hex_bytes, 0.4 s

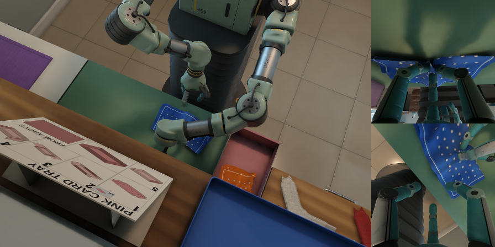R 51 1117 583, -8 98 -21, -100 -8 0, 58, tips 0 -37 146, 32 18 146, -32 19 146. L 11 1174 454, 18 92 35, -98 18 2, 10, tips 0 11 146, 12 -9 146, -12 -7 147. Base. Camera 1191, 3 92 39, 100 -3 0

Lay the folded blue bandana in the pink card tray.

80080080080080080098480080080080080080080080080080E80F7FA800800800FFF8007AD8017BB834808842820801800800800
